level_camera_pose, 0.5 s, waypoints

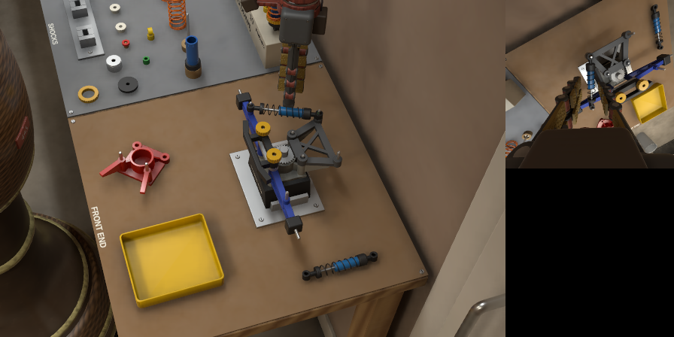R 90 1036 905, -3 98 -19, -12 -20 -97, 33. Camera 1191, 2 82 58, 100 -2 0
R523759476497598481488480403033

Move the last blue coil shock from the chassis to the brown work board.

R523766474498598481487480403033
